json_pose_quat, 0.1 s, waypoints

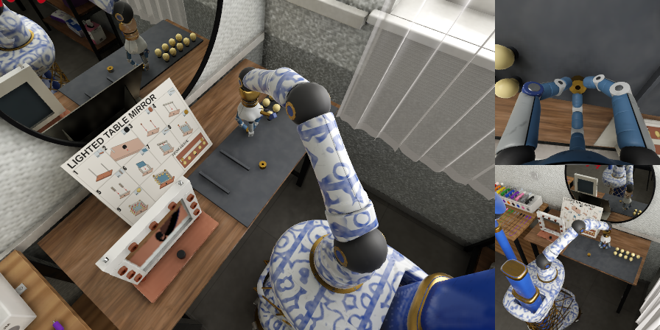R 568 -272 42, 0 0 -100, 29 96 0, 20, tips 0 -18 145, 17 9 145, -15 9 145. Base. Camera 171 277 905, 30 -41 -86, -80 -60 0
{"arm": {"position": [0.568, -0.272, 0.042], "rotation": [0.000, -0.145, -0.989, 0.000], "gripper": 0.020, "thumb": [0.000, -0.018, 0.145], "index": [0.017, 0.009, 0.145], "middle": [-0.015, 0.009, 0.145]}, "base": [0.000, 0.000, 0.000]}

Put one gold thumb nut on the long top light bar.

{"arm": {"position": [0.592, -0.180, 0.142], "rotation": [0.002, 0.000, -1.000, 0.001], "gripper": 0.006, "thumb": [0.000, -0.002, 0.137], "index": [-0.006, -0.003, 0.132], "middle": [0.006, -0.003, 0.132]}, "base": [0.000, -0.001, -0.001]}
